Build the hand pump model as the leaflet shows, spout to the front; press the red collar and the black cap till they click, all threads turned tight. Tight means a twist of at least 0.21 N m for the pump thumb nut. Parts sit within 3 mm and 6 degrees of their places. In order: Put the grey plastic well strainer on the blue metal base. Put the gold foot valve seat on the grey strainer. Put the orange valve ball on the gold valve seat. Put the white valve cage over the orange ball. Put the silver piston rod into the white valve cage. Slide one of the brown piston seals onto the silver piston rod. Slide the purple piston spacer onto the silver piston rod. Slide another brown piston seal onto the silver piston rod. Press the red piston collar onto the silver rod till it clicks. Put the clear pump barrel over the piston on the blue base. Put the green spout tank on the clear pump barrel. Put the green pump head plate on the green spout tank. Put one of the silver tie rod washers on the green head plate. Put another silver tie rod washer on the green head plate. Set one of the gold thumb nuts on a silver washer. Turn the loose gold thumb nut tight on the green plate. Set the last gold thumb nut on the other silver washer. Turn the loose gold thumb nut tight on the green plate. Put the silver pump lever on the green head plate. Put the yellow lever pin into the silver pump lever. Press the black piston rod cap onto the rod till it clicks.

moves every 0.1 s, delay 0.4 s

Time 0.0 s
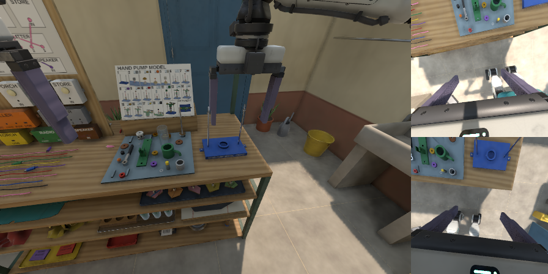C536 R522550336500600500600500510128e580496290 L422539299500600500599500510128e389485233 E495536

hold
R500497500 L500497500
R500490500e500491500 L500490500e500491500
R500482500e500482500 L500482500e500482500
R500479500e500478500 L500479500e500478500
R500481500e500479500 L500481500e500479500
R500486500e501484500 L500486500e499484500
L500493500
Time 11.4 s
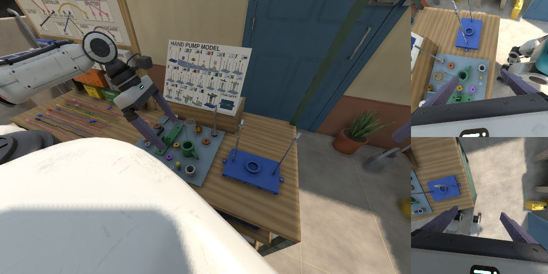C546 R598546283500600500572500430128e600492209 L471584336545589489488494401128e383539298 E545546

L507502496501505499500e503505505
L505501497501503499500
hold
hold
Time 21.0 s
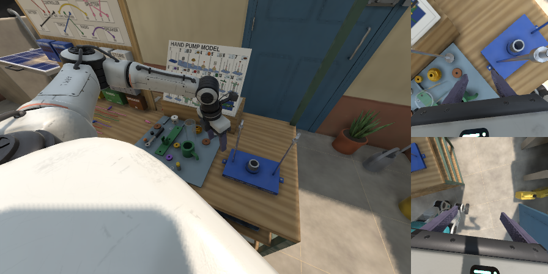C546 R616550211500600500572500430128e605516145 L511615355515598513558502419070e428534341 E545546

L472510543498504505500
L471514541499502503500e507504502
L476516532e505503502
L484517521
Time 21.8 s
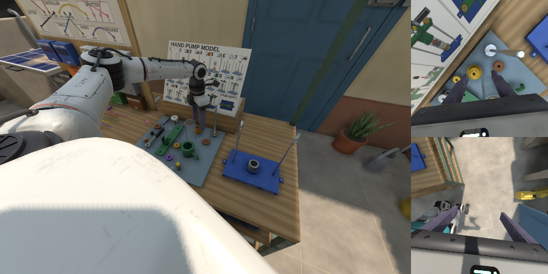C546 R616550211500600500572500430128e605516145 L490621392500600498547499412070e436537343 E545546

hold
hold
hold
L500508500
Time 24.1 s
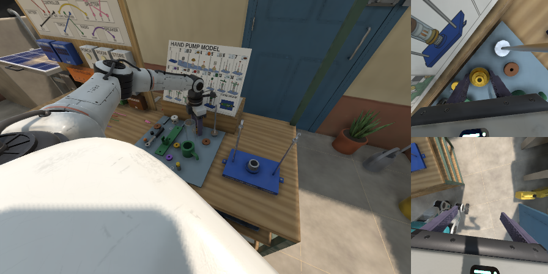C546 R616550211500600500572500430128e605516145 L488636394500600500547500412058e439542344 E545546

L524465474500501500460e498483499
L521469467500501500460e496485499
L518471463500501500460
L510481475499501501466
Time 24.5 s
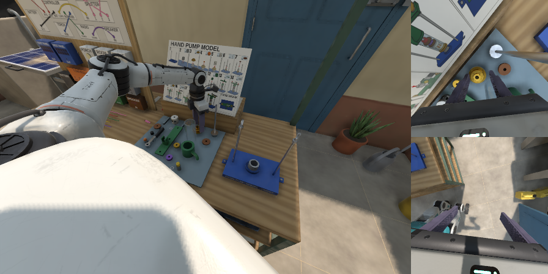C546 R616549211500600500572500430128e605516145 L492626393500600500547500412059e438539344 E545546

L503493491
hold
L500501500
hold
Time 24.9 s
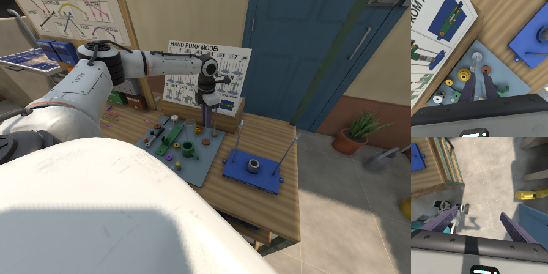C546 R616550211500600500572500430128e605516145 L502611379500600501545501411013e436532343 E545546

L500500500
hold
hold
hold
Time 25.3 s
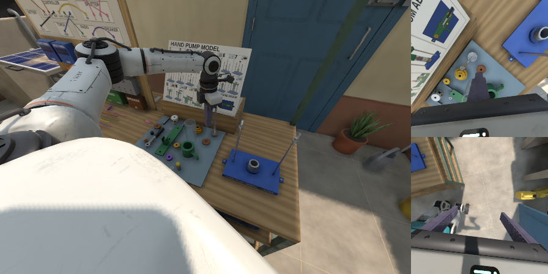C546 R616550211500600500572500430128e605516145 L503610377500600500545500411000e436532343 E545546

hold
L496503507500500500540
L492508514500500500540
L486514523500499500540
L482519529501498500540
L478522530501499499540
L477523526501499499540
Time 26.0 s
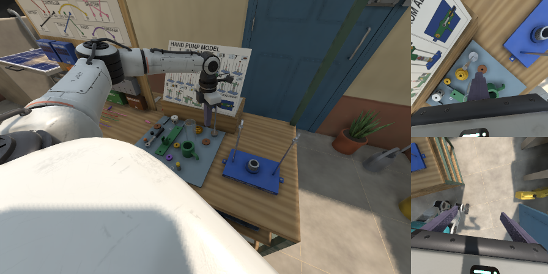C546 R616550211500600500572500430128e605516145 L501610379499600500545500411000e436532344 E545546

L482521518501499500534
L490517509
L496511503
L499507501500500500500
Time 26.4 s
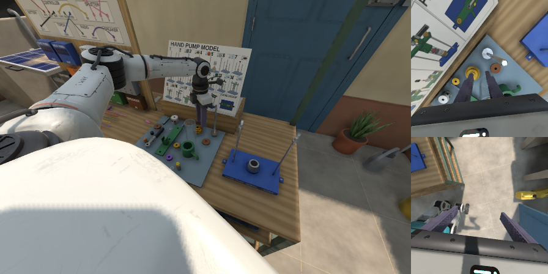C546 R616550211500600500572500430128e605516145 L493619391500600500546500411047e437535344 E545546

L500504500
L500502500
hold
hold
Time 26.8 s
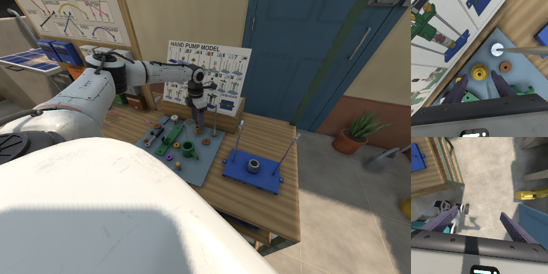C546 R616550211500600500572500430128e605516145 L489625394500600500547500412070e437539344 E545546

hold
L500508500
L500516500e505501501
L500518500e507503502
L501515501
L500512500
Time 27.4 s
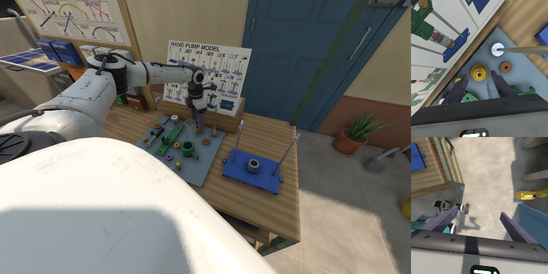C546 R616550211500600500572500430128e605516145 L489626394500600500547500412070e437539344 E545546

L500509500
hold
hold
hold
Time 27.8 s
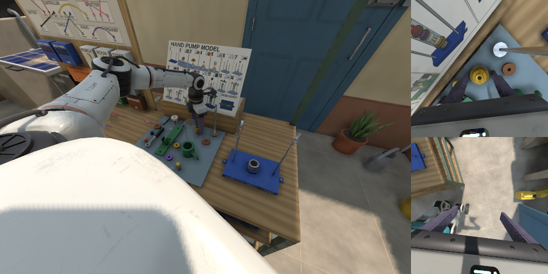C546 R616550211500600500572500430128e605516145 L489633394500600500547500412070e439541344 E545546

L500500500500500500460
L500500500500500500460
L500500500500500500460
L500500500500500500460
L500500500500500500490
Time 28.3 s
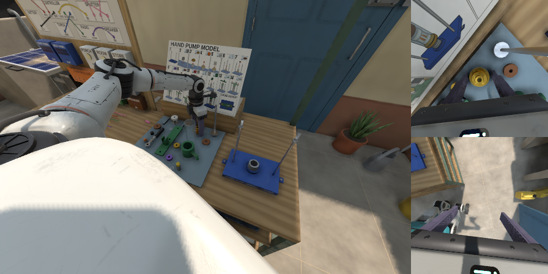C546 R616550211500600500572500430128e605516145 L489636394500600500547500412070e440542344 E545546

L500500500500500500490
L501495500500500500490
L502485499
L509472495
L518461489
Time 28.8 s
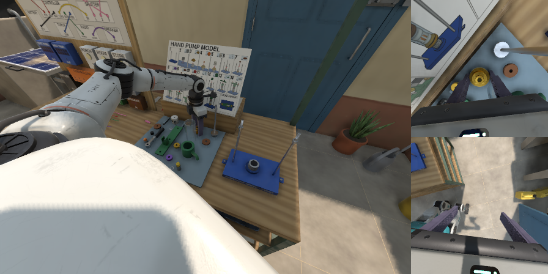C546 R616550211500600500572500430128e605516145 L489636394500600500547500412058e440542344 E545546

L523458479500501500500
L522460470
L518463464500501500500
L515465460e491484497
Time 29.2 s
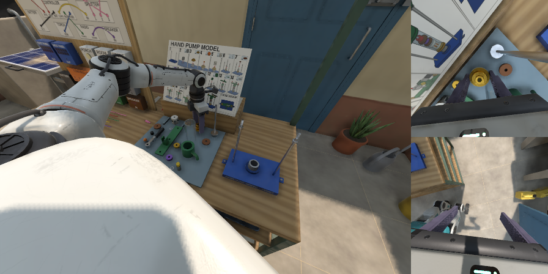C546 R616550211500600500572500430128e605516145 L492628393500600500547500412058e438540344 E545546

L518467459499502500500
L524468463
L534472473
L545478485499501500500
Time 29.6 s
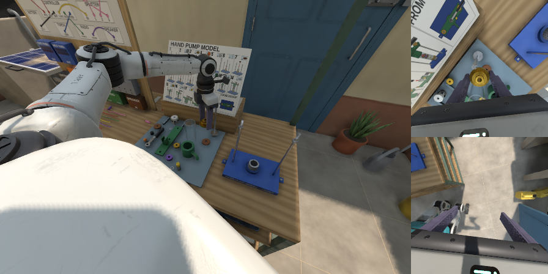C546 R616550211500600500572500430128e605516145 L501611379500600501546501411058e436534343 E545546

L551487490499502500500
L553497489500502500500e550495502
L549507482e544497499
L541516473501501499500e536503498
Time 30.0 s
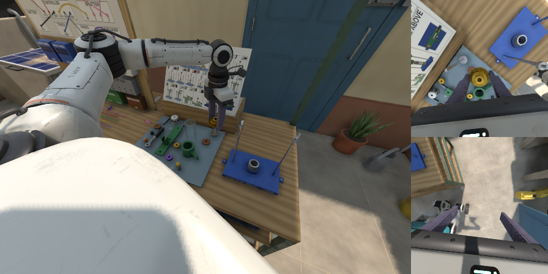C546 R616549211500600500572500430128e605516145 L513598366500600500544500410058e439528344 E545546

L533523466500502499500e528509498
L528526462e525509497
L524528460500501500500e524511496
L520531460500501500500e521513496
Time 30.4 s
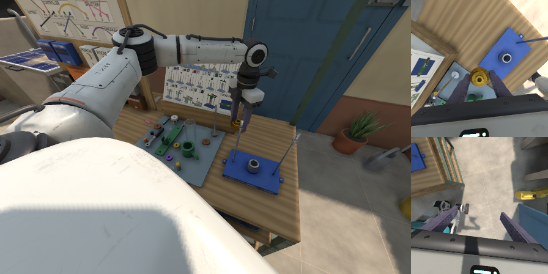C546 R616550211500600500572500430128e605516145 L534599360499600500542500409058e459526345 E545546

L516528467e517512496
L509524478e511511497
L504518488e507508498
L502510496e503503499
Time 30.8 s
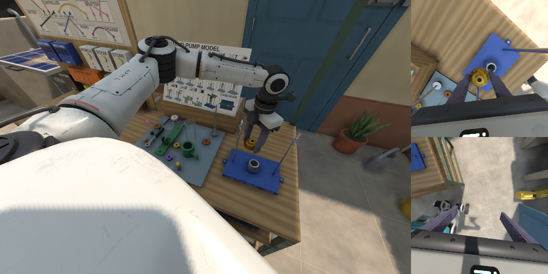C546 R616550211500600500572500430128e605516145 L546611343499600500540501408058e471530343 E545546

L500505500
hold
hold
L499499500
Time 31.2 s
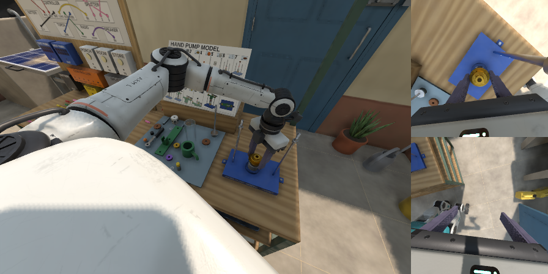C546 R616550211500600500572500430128e605516145 L550621335500600500540500408058e478535342 E545546

hold
L500499500
hold
L500501500
L500506500
L500508500
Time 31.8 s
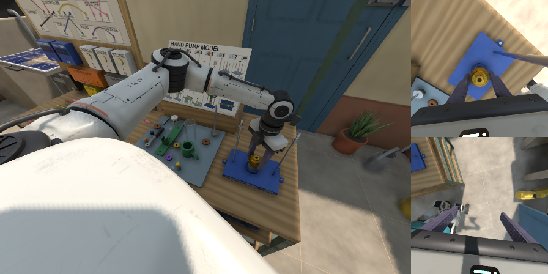C546 R616549211500600500572500430128e605516145 L550622335500600500540500408058e478535342 E545546

L500508500
L500505500
hold
L500500500
hold
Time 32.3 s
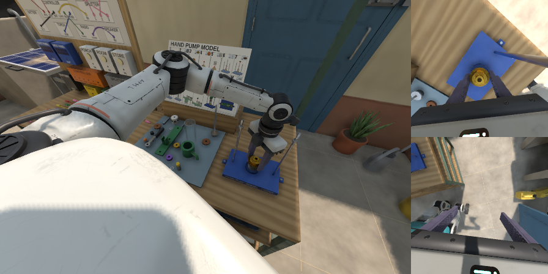C546 R616550211500600500572500430128e605516145 L550624335500600500540500408058e478537342 E545546

hold
L500501500500500500510
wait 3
L499495500
L499485500
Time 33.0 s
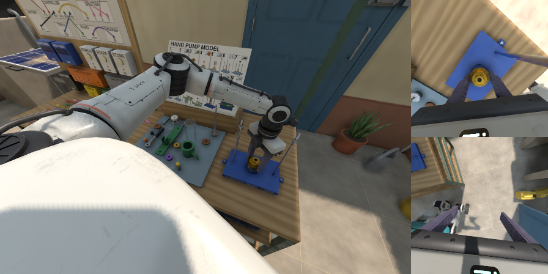C546 R616550211500600500572500430128e605516145 L550626335500600500540500408058e478538342 E545546

L499474502500501499500
L497465507
L491459512500503498500e482479504
L482458516500506497500e469480506
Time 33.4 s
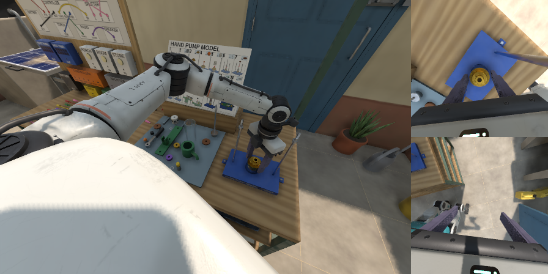C546 R616550211500600500572500430128e605516145 L550625335500600500540500408068e478537342 E545546

L471463516500508495500e455486507
L461472512500510494500e446491505
L454483507500510494500
L450493503499510494500
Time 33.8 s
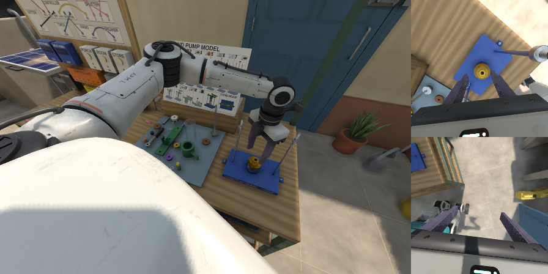C546 R616550211500600500572500430128e605516145 L548611338502600500538499407068e473531343 E545546

L448499502499511494500
L448503501499511494500
L448505501499510494462
L448507502500510494500
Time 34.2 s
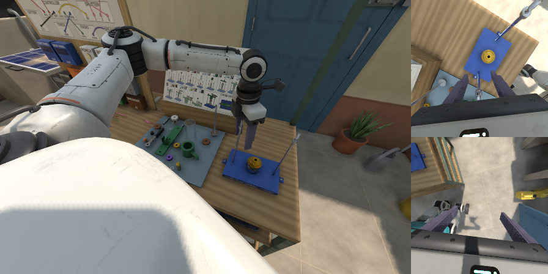C546 R616550211500600500572500430128e605516145 L532598343511599500524497403068e450527345 E545546

L448507504500510494500
L449507506499511494500
L449508509499511494500
L450507513500510494500
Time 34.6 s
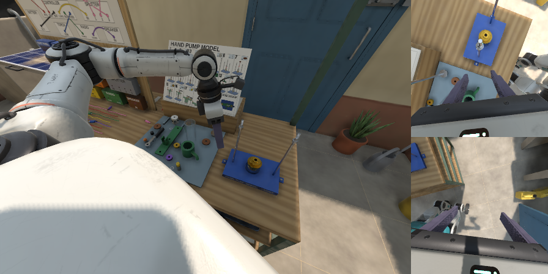C546 R616550211500600500572500430128e605516145 L510599344521598497508495400068e421532338 E545546

L451506516500510494500e472511465
L451506518500511494500
L453506520500511494500
L453506522500511494500
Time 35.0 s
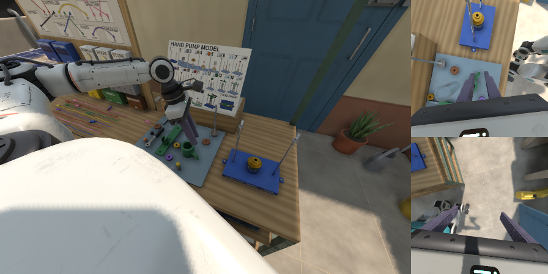C546 R616550211500600500572500430128e605516145 L487602346530595493492495400030e398537321 E545546

L454506524500511494500
L454507525500510494500
L455508526500509495500e504502506
L456510526500507496500e507503510
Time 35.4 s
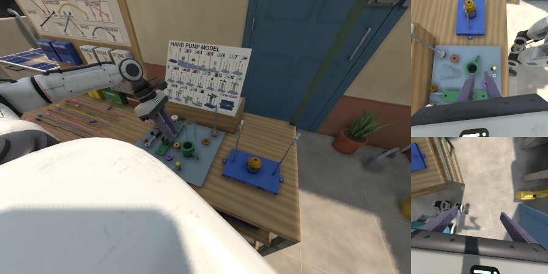C546 R616550211500600500572500430128e605516145 L469604352537592488478496403030e388541308 E545546

L456513526501504498500
L456517525501502500500
L458523521
L464530517500500501500
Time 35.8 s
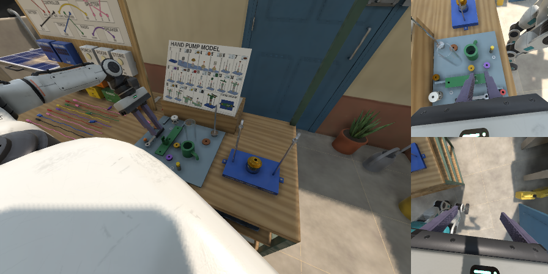C546 R616550211500600500572500430128e605516145 L446607364545587481462499408030e388541308 E545546

L476532510
L491527503
L501519499
L504512499501500501500
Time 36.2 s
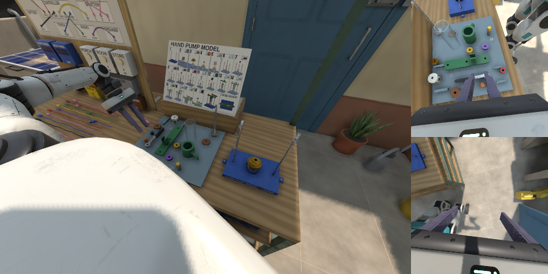C546 R616550211500600500572500430128e605516145 L427615374546586479458500409030e393541315 E545546

L503506499
L502503500
hold
hold
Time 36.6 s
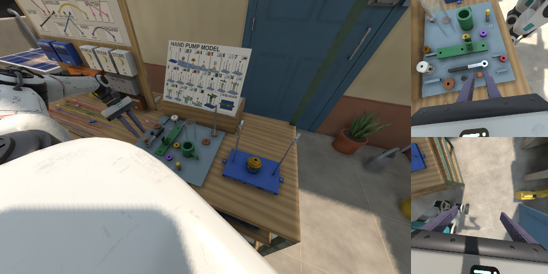C546 R616550211500600500572500430128e605516145 L421626376546586479458500409030e398540321 E545546

hold
hold
hold
hold
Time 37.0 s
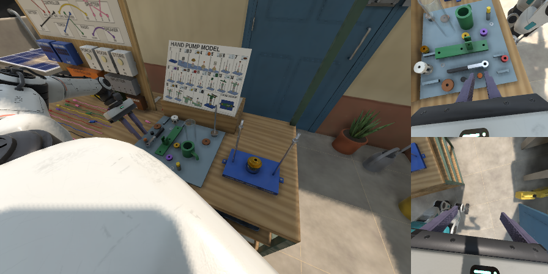C546 R616550211500600500572500430128e605516145 L422628376546586479458500409030e398540321 E545546

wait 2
L504508498
L507514496
L507514496
L504509498
L502504499
hold
L500500500
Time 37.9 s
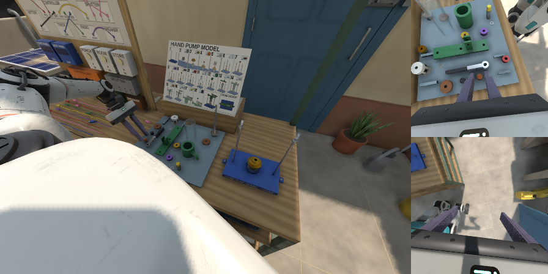C546 R616550211500600500572500430128e605516145 L424631375546586479458500409030e399540322 E545546

L500500500500500500470
hold
hold
hold
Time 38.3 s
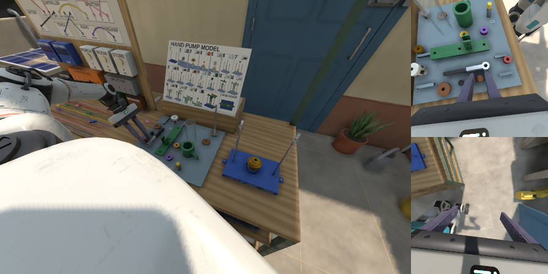C546 R616550211500600500572500430128e605516145 L425633375546586479458500409030e399540322 E545546

L500498500
L502490499
L506480498
L519473494500499500500e485497484
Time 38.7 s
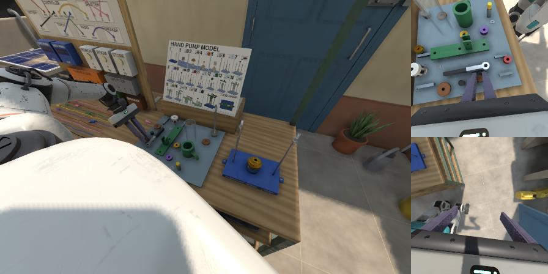C546 R616550211500600500572500430128e605516145 L425633374546586479458500409016e399540322 E545546

L533470490500498500500
L542471488500495500500
L545474488500491500500
L548476489499488499500
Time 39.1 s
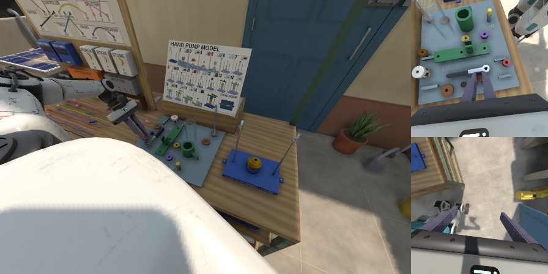C546 R616550211500600500572500430128e605516145 L427627374546587479459500409016e396540320 E545546

L549478489499485499500
L549479490499484499500
L549479491500483499500
L550479493500483499500
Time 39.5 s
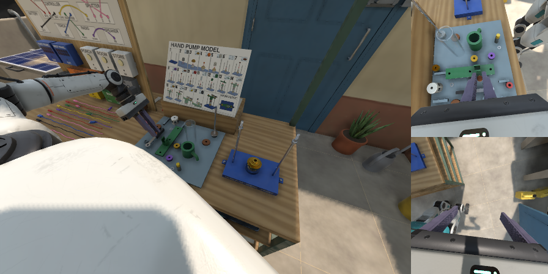C546 R616551211500600500572500430128e605516145 L443617370546587484466501406016e390540311 E545546

L550479494499483499500
L550479496499484499500
L550480499500484500500
L550481500500483500500
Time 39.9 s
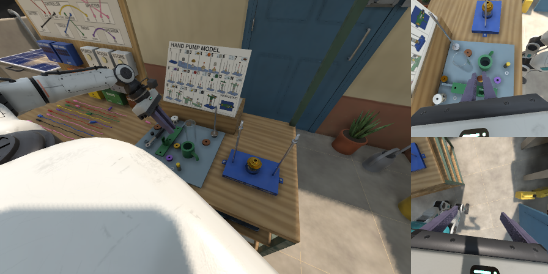C546 R616551211500600500572500430128e605516145 L467607365549587497492501400016e388539309 E545546

L550482501500483499500
L551484501500483499500
L551486501500483499500
L552487499500483499500
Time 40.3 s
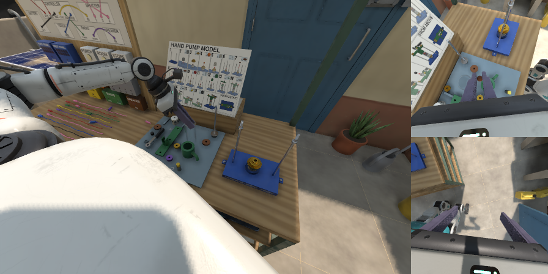C546 R616551211500600500572500430128e605516145 L489598364549587509516501401016e393538315 E545546

L551488497500483500500
L551490494500483500500
L551492491500483499500
L550495487500483499500
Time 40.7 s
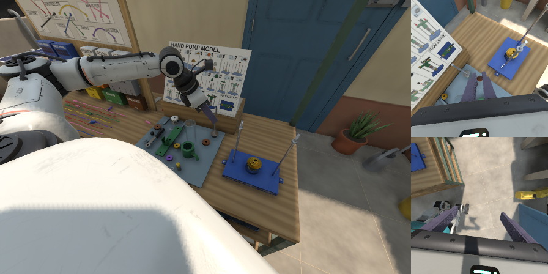C546 R616551211500600500572500430128e605516145 L511591365546587521540501408016e406536329 E545546

L547499482500483499500e562491513
L541505474500484500500e559494508
L533512467500484500500e556500503
L521523462500485499500e549506499
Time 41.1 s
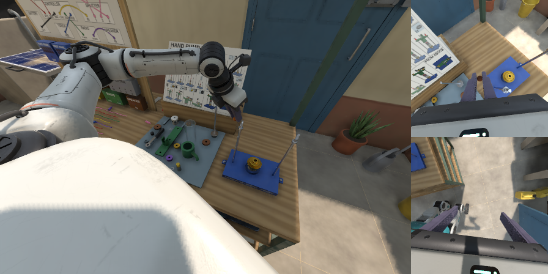C546 R616551211500600500572500430128e605516145 L533587362539587531562500422016e429533341 E545546

L510533462500488499500e538511497
L503539468500492499500
L499543476499496500500
L499538486
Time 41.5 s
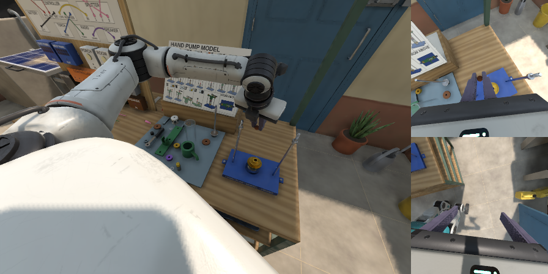C546 R616550211500600500572500430128e605516145 L550590350530587540579501439016e455530345 E545546

L499528494
L499517499
L500509500
L500504500
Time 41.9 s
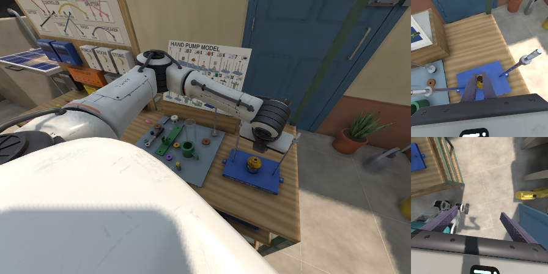C546 R616549211500600500572500430128e605516145 L551607338526587543585500448016e468537344 E545546

L500502500
hold
hold
hold
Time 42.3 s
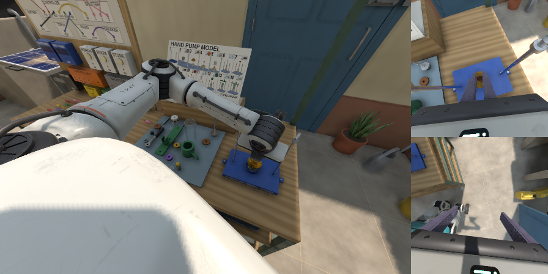C546 R616549211500600500572500430128e605516145 L551614337526587542585500447016e469542344 E545546

L499502500
L499504500
L499506500e500500500
L500507500e501499500
L500505500
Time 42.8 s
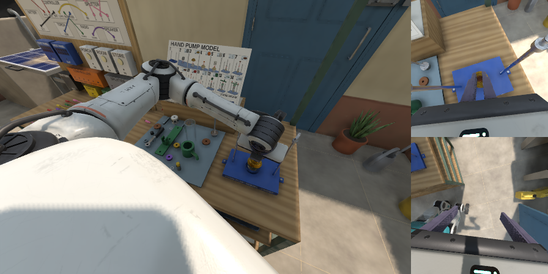C546 R616549211500600500572500430128e605516145 L551614337526587542585500447016e469542344 E545546

L500502500
hold
hold
L500501500500500500512
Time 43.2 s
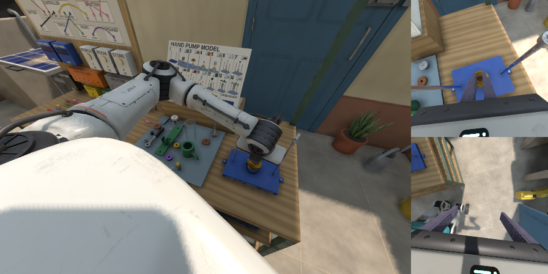C546 R616550211500600500572500430128e605516145 L551617337526587543585500447016e469543344 E545546

hold
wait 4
L499494497
L496485493
L492473490
